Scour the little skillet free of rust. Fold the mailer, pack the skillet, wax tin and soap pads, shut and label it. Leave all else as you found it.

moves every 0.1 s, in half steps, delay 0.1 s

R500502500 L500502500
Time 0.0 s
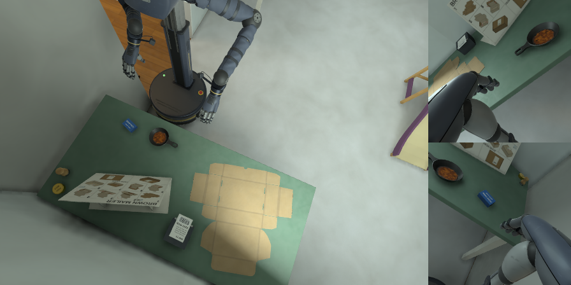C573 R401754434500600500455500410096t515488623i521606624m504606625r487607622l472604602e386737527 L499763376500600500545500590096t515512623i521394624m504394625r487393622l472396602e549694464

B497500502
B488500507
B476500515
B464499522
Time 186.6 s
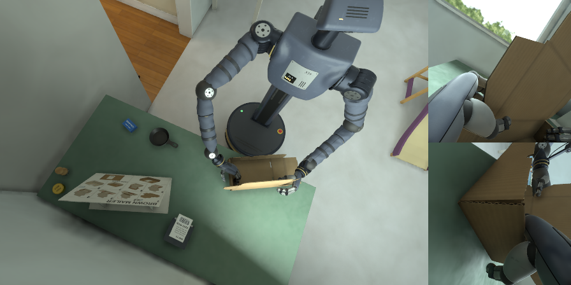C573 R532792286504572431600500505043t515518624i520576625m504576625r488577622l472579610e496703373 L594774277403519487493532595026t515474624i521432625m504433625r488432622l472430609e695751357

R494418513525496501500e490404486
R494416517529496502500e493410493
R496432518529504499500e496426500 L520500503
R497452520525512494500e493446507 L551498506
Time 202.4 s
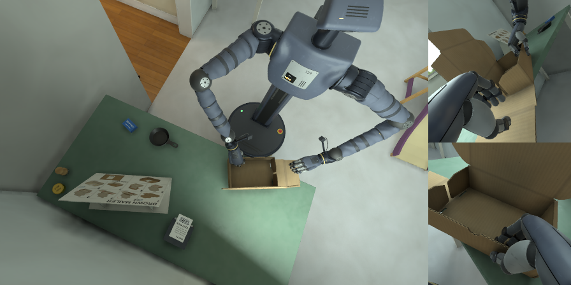C573 R550790315540591510512505401000t517539624i522551624m502550624r488550620l474548609e490690376 L623786307448584485581555523026t515474624i521433626m504432625r487432622l472430609e724715348

L598540498492502532500t500517500i500483500m500484500r500484500l501485500e502526558
L588550503493504534500m500486500r500487500e486546538
L570568508492508532500
L551582513493510531500l500497500
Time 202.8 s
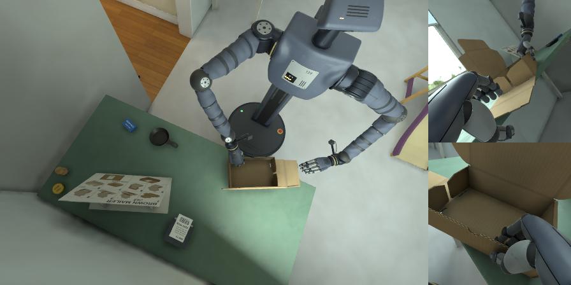C573 R550790315540591510512505401000t517539624i522551624m502550624r488550620l474548609e490690376 L643794307429568481566574517059t515490624i521416626m504416625r487416622l473415610e724720359

L524590510495508523500
L501590503499504513500
L472574499499502509500
L450554497
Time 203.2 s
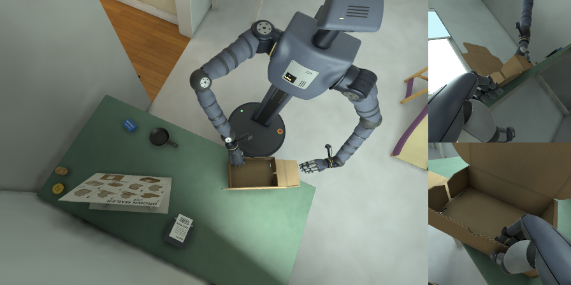C573 R550790315540591510512505401000t517539624i522551624m502550624r488550620l474548609e490690376 L647811309418555483554584512062t515492624i521415626m504414625r487415622l473412610e710740359

L439526495500500500500
L442498495
L462462493500500496500
L483432489501500494500
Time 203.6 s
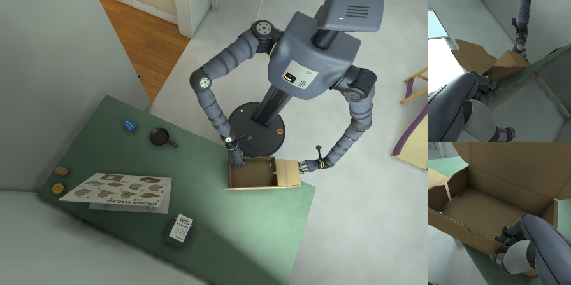C573 R550790315540591510512505401000t517539624i522551624m502550624r488550620l474548609e490690376 L634813309418554482553584511062t515492624i521415626m504414625r487415622l473412610e702746358

L488418485503500492500
L482418479503500492500
L473422476503500492500
L464426478503500492500m501500500
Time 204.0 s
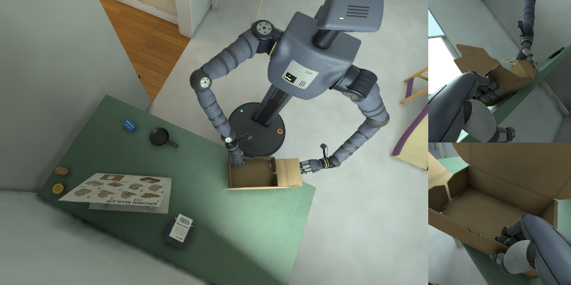C573 R550790315540591510512505401000t517539624i522551624m502550624r488550620l474548609e490690376 L631795306421559483558580512061t515492624i521415626m504415625r487415622l473412610e715734358

L456430480501500491500
L448436482501500491500
L440444484503500492500
L432452484501500494500m499498500
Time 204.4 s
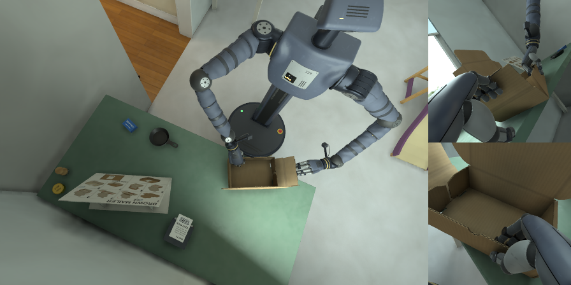C573 R550790315540591510512505401000t517539624i522551624m502550624r488550620l474548609e490690376 L622780302426565484564576513061t515492624i521415626m505416625r487415622l473412610e720725353

L427466488501500494500
L427478492501500494500m499498500
L430488494503500492500i500498499
L435496495502500489500m500501500
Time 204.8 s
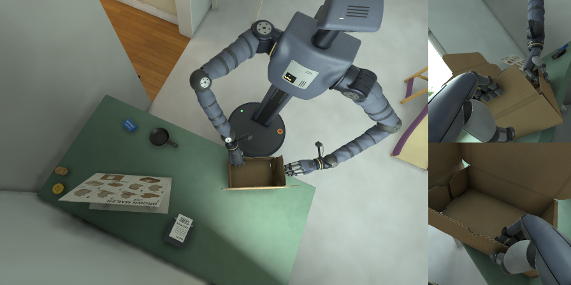C573 R550790315540591510512505401000t517539624i522551624m502550624r488550620l474548609e490690376 L607773301429569485567573514061t515492624i521417626m504414625r487415622l473412610e718724346

L439506495503500483500i500497499m500501500
L444514496505500477500i500496500
L457522497505500473500i501494500
L469528497506500471500i501495501
